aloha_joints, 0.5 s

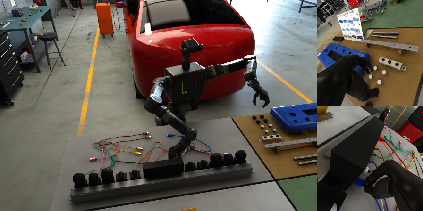R joints 103 34 -126 78 -101 91 -30, 537 -361 45, 12 -5 -99, -26 -97 2, 0, tips 13 37 125, 24 50 126, 7 50 126, -10 40 59, -21 40 54. L joints 136 73 -122 122 -111 83 -91, 437 365 220, 8 -10 -99, -77 -63 0, 44, tips 15 -17 125, 23 -76 126, 7 -76 125, -10 -40 66, -21 -39 59. Torso joints 303. Base. Camera 1498 -852 1191, -77 32 -55, 40 92 -3
[2.371, 1.281, -2.128, 2.129, -1.937, 1.452, -1.593, 0.46, 0.015, -0.017, 0.125, 0.023, -0.076, 0.126, 0.007, -0.076, 0.125, -0.010, -0.040, 0.066, -0.021, -0.039, 0.059, 1.798, 0.596, -2.205, 1.359, -1.757, 1.595, -0.516, 0.00, 0.013, 0.037, 0.125, 0.024, 0.050, 0.126, 0.007, 0.050, 0.126, -0.010, 0.040, 0.059, -0.021, 0.040, 0.054, 0.303, 0.000, 0.000, 0.000]

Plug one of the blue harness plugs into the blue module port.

[2.370, 1.280, -2.129, 2.127, -1.937, 1.451, -1.593, 0.46, 0.015, -0.016, 0.124, 0.023, -0.076, 0.126, 0.007, -0.076, 0.125, -0.010, -0.040, 0.066, -0.021, -0.039, 0.059, 1.794, 0.583, -2.200, 1.336, -1.759, 1.587, -0.529, 0.00, 0.021, 0.078, 0.103, 0.016, 0.028, 0.114, 0.003, 0.030, 0.114, -0.011, 0.042, 0.057, -0.021, 0.041, 0.052, 0.303, 0.000, 0.000, -0.001]
